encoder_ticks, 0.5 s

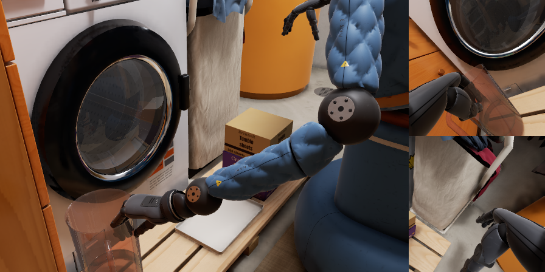R joints 62 81 -71 142 -161 63 -102, 494 -301 516, 0 0 -100, 100 0 0, 96, tips 17 -13 122, 29 106 123, 6 107 125, -18 107 121. L joints -1 34 11 72 -3 3 46, 456 585 274, 32 12 -94, -88 -32 -34, 0, tips 16 -41 122, 24 -58 123, 6 -55 124, -14 -62 121. Torso joints 23. Camera -51 1021 891, 51 -70 -50, -81 -59 1
2756,2966,1240,3667,217,2769,887,96,17,-13,122,29,106,123,6,107,125,-18,107,121,2037,2435,2169,2865,2013,2087,2569,0,16,-41,122,24,-58,123,6,-55,124,-14,-62,121,23

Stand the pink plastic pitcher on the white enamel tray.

2755,2966,1240,3666,217,2768,888,96,17,-13,122,29,106,124,6,107,125,-18,107,121,1987,2446,2198,2945,2025,2055,2577,0,20,-67,110,24,-47,119,6,-46,120,-14,-57,119,23
